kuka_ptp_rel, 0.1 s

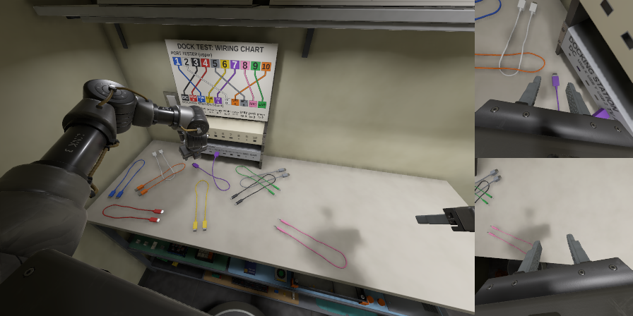R joints 128 71 -123 128 -64 -4 -55, 474 -399 244, 41 14 -90, 34 -94 1, 50. L joints 97 31 -125 82 -68 -22 15, 644 410 102, 33 43 -84, 79 -62 0, 50. Torso joints 814. Base. Camera 129 24 654, 70 21 -69, 29 -96 0

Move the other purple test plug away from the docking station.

R: PTP_REL {A1 0.05, A2 -0.04, A3 0.02, A4 0.12, A5 -0.06, A6 -0.02, A7 0.15}
L: PTP_REL {A1 -1.53, A2 -0.93, A3 -0.11, A4 -3.29, A5 1.33, A6 0.55, A7 -1.21}
